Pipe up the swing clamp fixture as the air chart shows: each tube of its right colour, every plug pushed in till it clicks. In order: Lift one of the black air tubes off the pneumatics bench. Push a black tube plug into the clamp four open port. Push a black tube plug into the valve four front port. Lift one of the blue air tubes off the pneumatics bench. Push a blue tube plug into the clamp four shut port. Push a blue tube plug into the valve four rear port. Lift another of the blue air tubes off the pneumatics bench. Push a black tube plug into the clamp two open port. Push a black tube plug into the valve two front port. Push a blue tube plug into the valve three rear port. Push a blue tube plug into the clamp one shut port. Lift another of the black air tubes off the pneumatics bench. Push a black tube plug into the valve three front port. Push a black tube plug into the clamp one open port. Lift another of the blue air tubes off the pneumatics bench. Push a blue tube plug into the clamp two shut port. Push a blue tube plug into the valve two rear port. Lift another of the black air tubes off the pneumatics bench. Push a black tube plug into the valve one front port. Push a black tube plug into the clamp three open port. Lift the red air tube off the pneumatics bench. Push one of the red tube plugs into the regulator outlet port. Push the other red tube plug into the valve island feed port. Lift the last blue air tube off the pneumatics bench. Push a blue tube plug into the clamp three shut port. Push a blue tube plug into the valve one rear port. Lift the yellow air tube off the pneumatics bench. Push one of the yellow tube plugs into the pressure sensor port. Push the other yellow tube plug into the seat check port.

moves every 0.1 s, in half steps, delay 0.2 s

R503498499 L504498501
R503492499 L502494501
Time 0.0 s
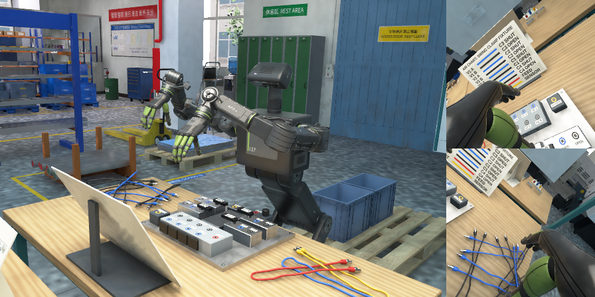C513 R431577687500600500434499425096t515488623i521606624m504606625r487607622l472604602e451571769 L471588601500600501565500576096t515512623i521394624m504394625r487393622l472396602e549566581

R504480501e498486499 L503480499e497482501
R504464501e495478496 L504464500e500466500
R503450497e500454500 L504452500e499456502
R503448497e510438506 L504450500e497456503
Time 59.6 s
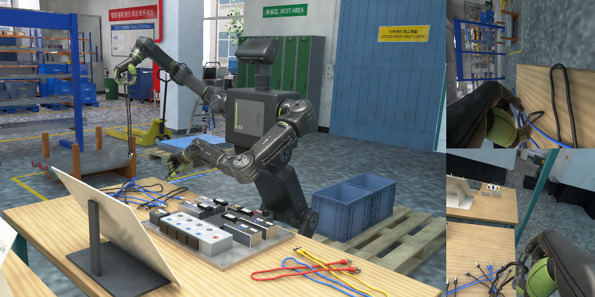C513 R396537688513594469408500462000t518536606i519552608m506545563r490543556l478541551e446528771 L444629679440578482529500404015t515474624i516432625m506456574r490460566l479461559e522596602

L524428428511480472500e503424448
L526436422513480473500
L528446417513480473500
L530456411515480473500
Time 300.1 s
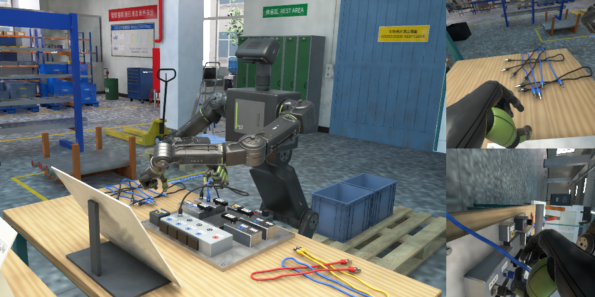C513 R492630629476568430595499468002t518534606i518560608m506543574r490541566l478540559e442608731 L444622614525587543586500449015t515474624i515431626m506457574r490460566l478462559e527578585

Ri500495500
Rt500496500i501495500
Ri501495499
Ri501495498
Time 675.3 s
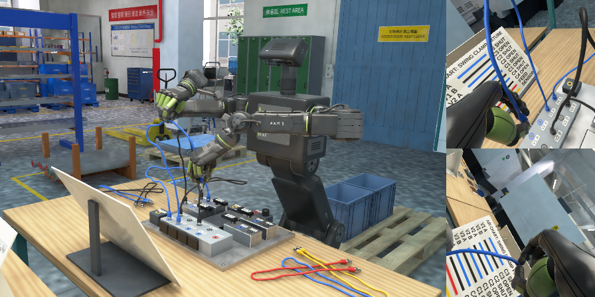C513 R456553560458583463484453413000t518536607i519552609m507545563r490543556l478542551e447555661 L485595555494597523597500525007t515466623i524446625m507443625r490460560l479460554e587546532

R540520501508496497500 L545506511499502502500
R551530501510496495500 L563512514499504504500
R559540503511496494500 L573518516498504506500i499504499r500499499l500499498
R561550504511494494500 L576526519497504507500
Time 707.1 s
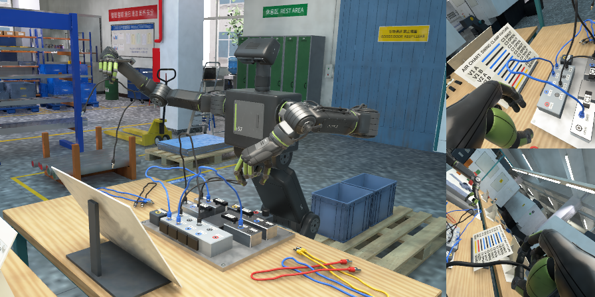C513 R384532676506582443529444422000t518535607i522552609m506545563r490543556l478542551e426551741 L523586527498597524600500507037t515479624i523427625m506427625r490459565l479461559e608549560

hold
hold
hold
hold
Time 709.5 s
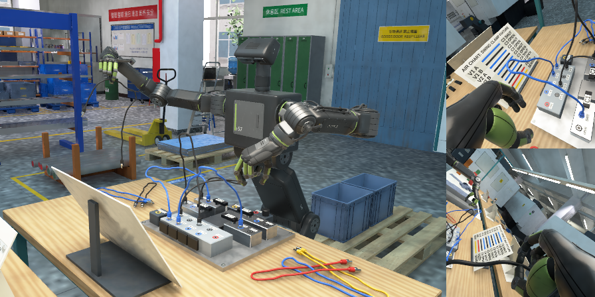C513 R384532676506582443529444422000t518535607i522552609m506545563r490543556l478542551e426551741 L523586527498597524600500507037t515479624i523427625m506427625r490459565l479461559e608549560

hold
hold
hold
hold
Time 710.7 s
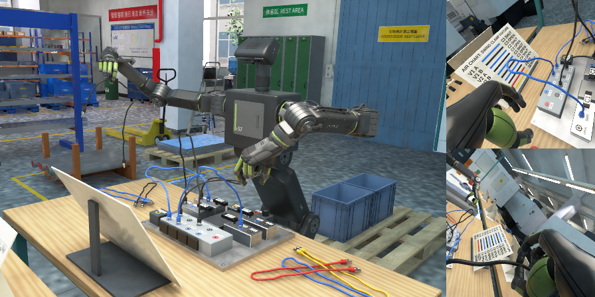C513 R384532676506582443529444422000t518535607i522552609m506545563r490543556l478542551e426551741 L523586527498597524600500507037t515479624i523427625m506427625r490459565l479461559e608549560

hold
hold
hold
hold
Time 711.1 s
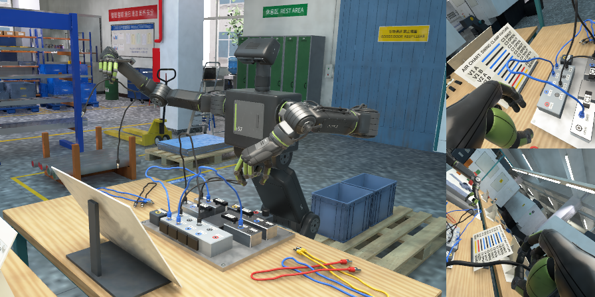C513 R384532676506582443529444422000t518535607i522552609m506545563r490543556l478542551e426551741 L523586527498597524600500507037t515479624i523427625m506427625r490459565l479461559e608549560

hold
hold
R502496494
R501494486
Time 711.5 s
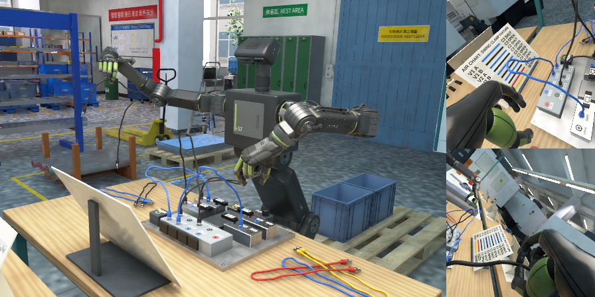C513 R384532676506582443529444422000t518535607i522552609m506545563r490543556l478542551e426551741 L523586527498597524600500507037t515479624i523427625m506427625r490459565l479461559e608549560

R503494475499498502500
R503492469499496502500
R504490461500496500500e491488473
R505490453500496500500e491490469
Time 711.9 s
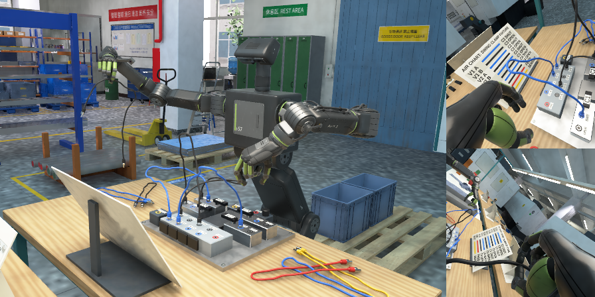C513 R384531672506582443530444423000t518535607i522552609m506545563r490543556l478542551e425550738 L523586527498597524600500507037t515479624i523427625m506427625r490459565l479461559e608549560

R506488445497494501500e489490461
R508488436497494503500
R512488430499494502500
R516486425499492502500
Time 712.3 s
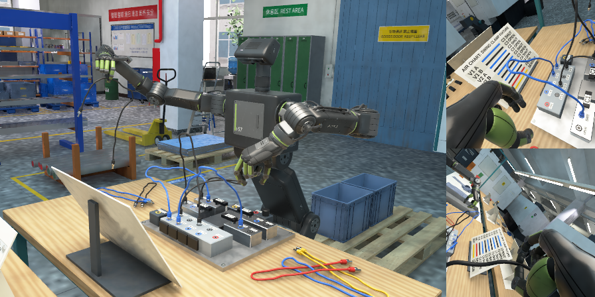C513 R385529661509582443533444424000t518535607i522552609m506545563r490543556l478542551e422547730 L523585527498597524600500507037t515479624i523427625m506427625r490459565l479461559e608549560

R520486422497492501500
R521486423497492503500 L501494503t500499500i500499500
R524486426497492503500 L495476502t500495499i500501500m500503499
R528486427497492501500 L488456504t500499500m500501500
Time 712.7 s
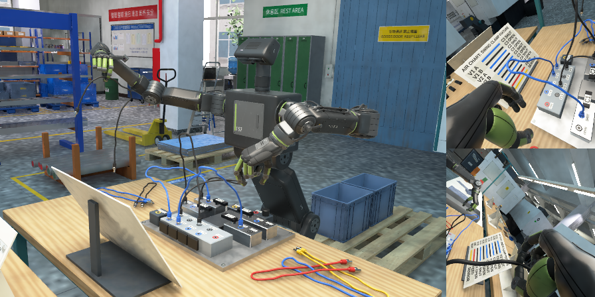C513 R388527644511581443538443427000t518535607i522552609m506545563r490543556l478542551e420545718 L523586527498597524600500507037t515479624i523427625m506427625r490459565l479461559e608549560

R530490428499492502500e504484452 L477438508500502500500t500496499m500502499
R534490429499492502500 L468426511500504500500t500502500m500499500
R537490433497492501500 L457426516
R539490432497492501500 L445432521500504500500t500502501
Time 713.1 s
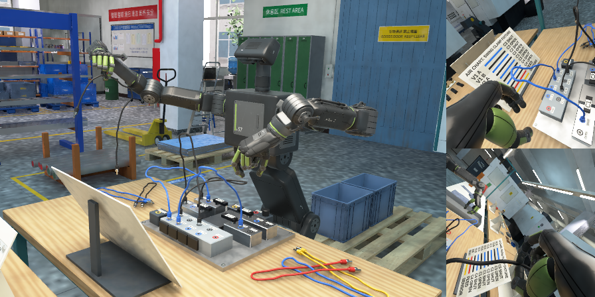C513 R394525627514581443544444430000t518535607i522552609m506545563r490543556l478542551e421542707 L519576528498597524600500507032t515476624i523428625m506429625r490459565l479461559e603545558

R541492432497492501500 L434444526
R545492434497494501500 L426458529498504499500e438464493
R549494435497494501500 L420474534497504501500
R552492437497492503500 L417484537499504502500
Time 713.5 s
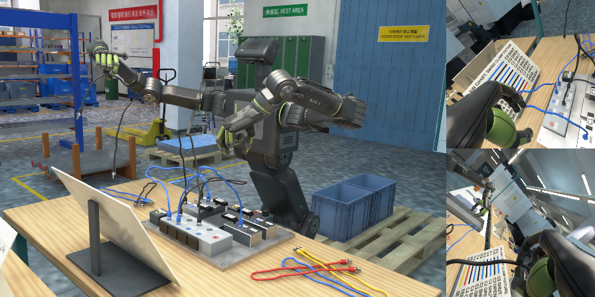C513 R403523612517580443548443434000t518535607i522552609m506545563r490543556l478542551e422541696 L507563532499597524600500504035t515478625i523428625m506428625r490459565l479461559e591538556

R556492438497492501500 L419494537500504500500
R558494439499492502500e515488455 L419502537
R562496440499492502500e517490457 L418512539497504501500
R565494442497492501500e517494455 L423520539
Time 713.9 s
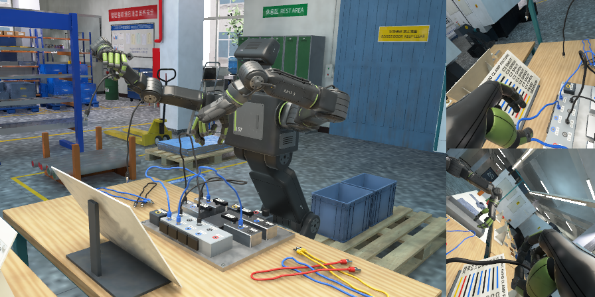C513 R414522597519580443552443437000t518535607i522552609m506545563r490543556l478542551e425540686 L489560540500597523600500501035t515478625i523428625m506428625r490459565l479461559e577535555

R569496443497492501500e519498456 L427530538499504502500
R570496446497492501500e521498457 L432540538
R569496450497492501500e522494455 L438552538500504500500
R564496456497494501500 L445558537498504499500
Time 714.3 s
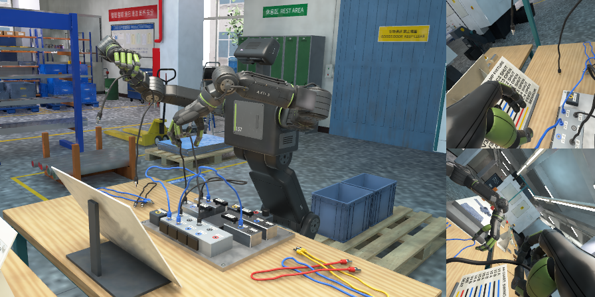C513 R430522582522580444558443442000t518535607i522552609m506545563r490543556l478542551e429538677 L470567549500597523600500498035t515478625i523428625m506428625r490459565l479461559e565536556

R558498462497494501500 L452564535497504501500
R551498468 L458568535499504502500e463526503
R542498475499496502500 L464564531
R535498481499496502500 L468556526499502502500
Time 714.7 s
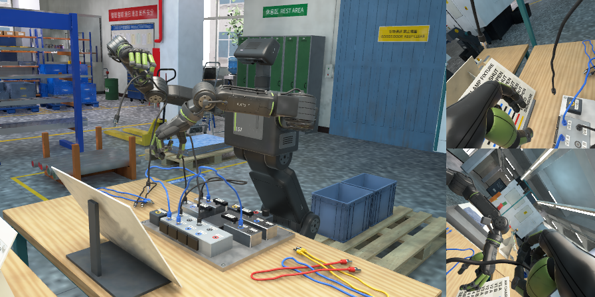C513 R441522573524579444560443445000t518535607i522552609m506545563r490543556l478542551e433538670 L460580555501597522600500495035t515478625i523428625m506428625r490459565l479461559e556541556

R528498487 L475544520
R523498492498498499500 L481532516
L491516512
hold
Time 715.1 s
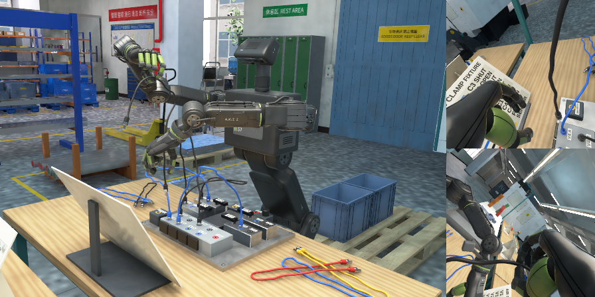C513 R448522568525579444562443446000t518535607i522552609m506545563r490543556l478542551e435538667 L453591560501597523600500493035t515478625i523428625m506428625r490459565l479461559e551545557

hold
hold
hold
hold
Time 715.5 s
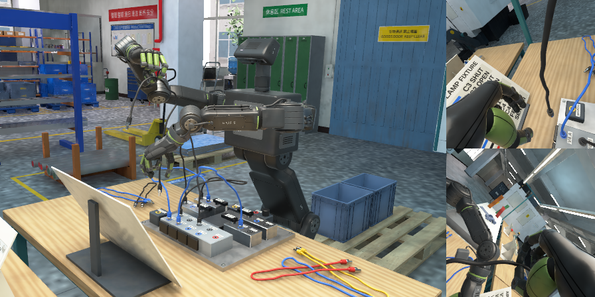C513 R449521568525579444562442447000t518535607i522552609m506545563r490543556l478542551e435538667 L452593561501597523600501494035t515478625i523428625m506428625r490459565l479461559e551546557

hold
R502498505
hold
hold
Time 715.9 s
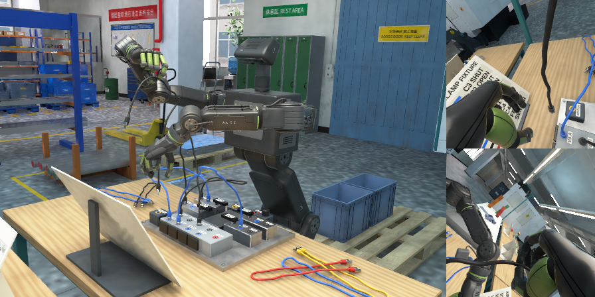C513 R449522568525579444562442447000t518535607i522552609m506545563r490543556l478542551e435538667 L452593561501597523600501494035t515478625i523428625m506428625r490459565l479461559e551546557

hold
hold
hold
hold
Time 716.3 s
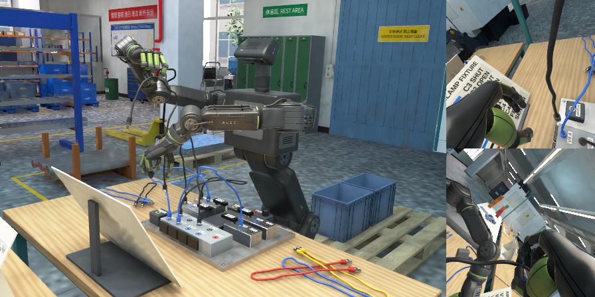C513 R449522568525579444562442447000t518535607i522552609m506545563r490543556l478542551e435538667 L452593561501597523600501494035t515478625i523428625m506428625r490459565l479461559e551546557

hold
hold
hold
hold
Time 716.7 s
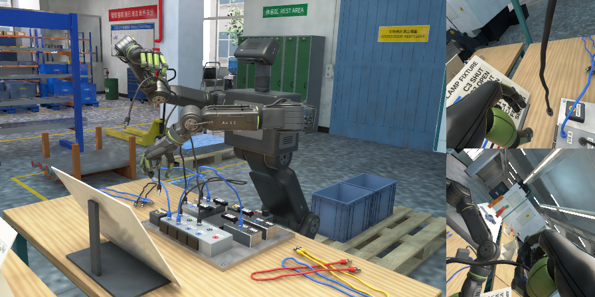C513 R449522568525579444562442447000t518535607i522552609m506545563r490543556l478542551e435538667 L452593561501597523600501494035t515478625i523428625m506428625r490459565l479461559e551546557

hold
hold
hold
hold
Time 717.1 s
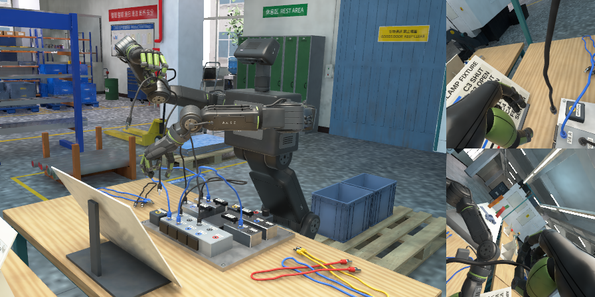C513 R449522568525579444562442447000t518535607i522552609m506545563r490543556l478542551e435538667 L452593561501597523600501494035t515478625i523428625m506428625r490459565l479461559e551546557

hold
hold
hold
hold
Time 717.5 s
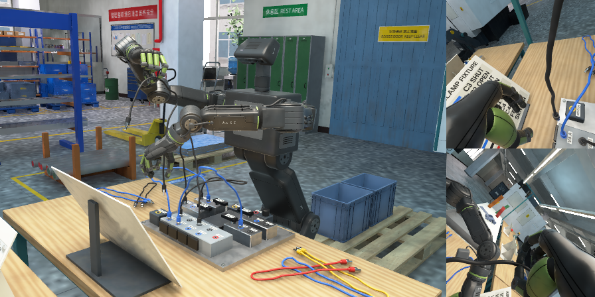C513 R449522568525579444562442447000t518535607i522552609m506545563r490543556l478542551e435538667 L452593561501597523600501494035t515478625i523428625m506428625r490459565l479461559e551546557

hold
hold
hold
hold
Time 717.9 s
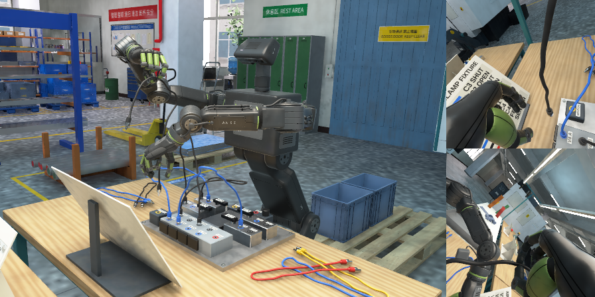C513 R449522568525579444562442447000t518535607i522552609m506545563r490543556l478542551e435538667 L452593561501597523600501494035t515478625i523428625m506428625r490459565l479461559e551546557

hold
hold
hold
hold
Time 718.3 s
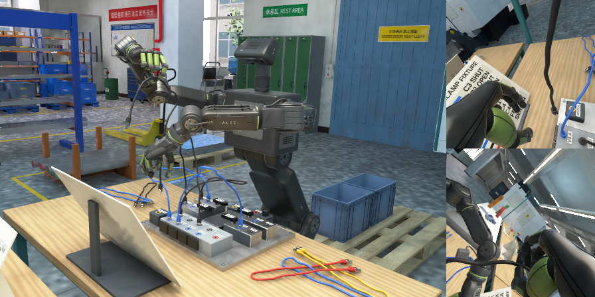C513 R449522568525579444562442447000t518535607i522552609m506545563r490543556l478542551e435538667 L452593561501597523600501494035t515478625i523428625m506428625r490459565l479461559e551546557

hold
hold
hold
hold
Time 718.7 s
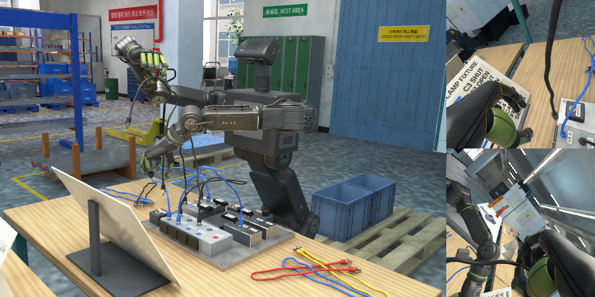C513 R449522568525579444562442447000t518535607i522552609m506545563r490543556l478542551e435538667 L452593561501597523600501494035t515478625i523428625m506428625r490459565l479461559e551546557

hold
hold
hold
hold
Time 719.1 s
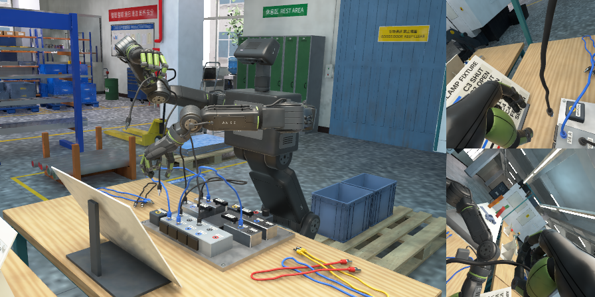C513 R449522568525579444562442447000t518535607i522552609m506545563r490543556l478542551e435538667 L452593561501597523600501494035t515478625i523428625m506428625r490459565l479461559e551546557

hold
hold
hold
hold
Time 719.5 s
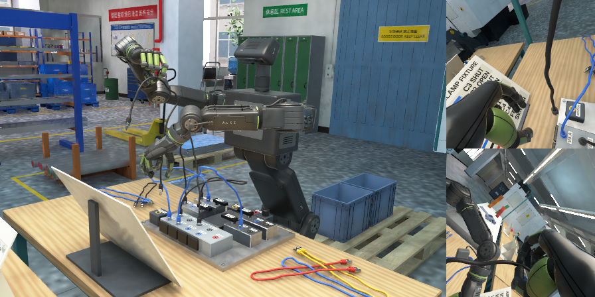C513 R449522568525579444562442447000t518535607i522552609m506545563r490543556l478542551e435538667 L452593561501597523600501494035t515478625i523428625m506428625r490459565l479461559e551546557

hold
hold
hold
hold
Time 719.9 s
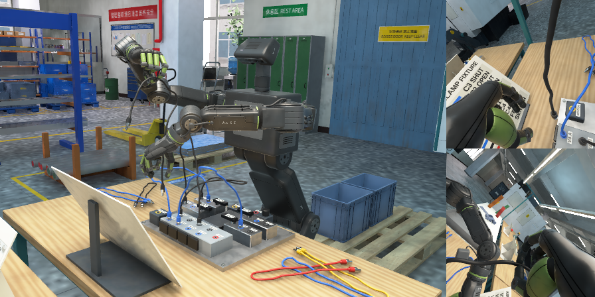C513 R449522568525579444562442447000t518535607i522552609m506545563r490543556l478542551e435538667 L452593561501597523600501494035t515478625i523428625m506428625r490459565l479461559e551546557

hold
hold
hold
hold
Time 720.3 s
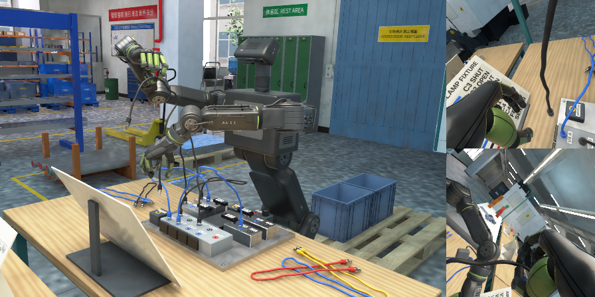C513 R449522568525579444562442447000t518535607i522552609m506545563r490543556l478542551e435538667 L452593561501597523600501494035t515478625i523428625m506428625r490459565l479461559e551546557

hold
hold
hold
hold
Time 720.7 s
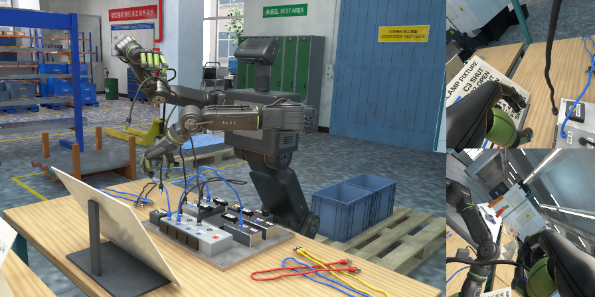C513 R449522568525579444562442447000t518535607i522552609m506545563r490543556l478542551e435538667 L452593561501597523600501494035t515478625i523428625m506428625r490459565l479461559e551546557

hold
hold
hold
hold
